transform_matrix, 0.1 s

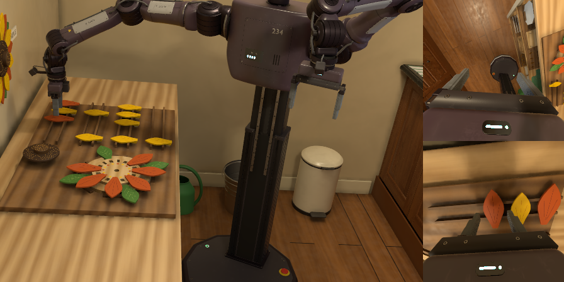R 243 -755 81, 0 0 -100, -90 -43 0, 62. L 454 235 422, 0 0 -100, 0 -100 0, 110. Base. Camera 1788 412 980, -84 -29 -46, -37 92 10
right matrix: 0.434 -0.901 -0.002 0.243 -0.901 -0.434 0.001 -0.755 -0.002 0.001 -1.000 0.081; gripper: 0.062
left matrix: 1.000 0.000 -0.002 0.454 0.000 -1.000 0.002 0.235 -0.002 -0.002 -1.000 0.422; gripper: 0.110
base: 0.000 0.000 0.000

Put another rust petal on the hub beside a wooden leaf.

right matrix: 0.433 -0.901 -0.002 0.242 -0.901 -0.433 0.000 -0.755 0.000 0.002 -1.000 0.081
left matrix: 1.000 0.000 -0.001 0.454 0.000 -1.000 0.002 0.234 -0.001 -0.002 -1.000 0.422
